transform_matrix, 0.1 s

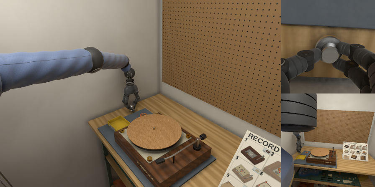R 1009 -1 49, -1 1 -100, -96 28 1, 20, tips 0 -22 176, 15 23 178, -15 18 177. Base. Camera 122 -862 796, 67 58 -47, 63 -77 -5
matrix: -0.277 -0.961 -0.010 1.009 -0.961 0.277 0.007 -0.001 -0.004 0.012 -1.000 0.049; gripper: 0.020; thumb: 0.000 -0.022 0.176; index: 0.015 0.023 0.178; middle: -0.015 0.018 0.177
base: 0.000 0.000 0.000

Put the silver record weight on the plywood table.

matrix: -0.277 -0.961 -0.001 1.011 -0.961 0.276 0.004 -0.002 -0.004 0.002 -1.000 0.039; gripper: 0.005; thumb: 0.000 -0.007 0.170; index: 0.015 0.007 0.172; middle: -0.015 0.010 0.174
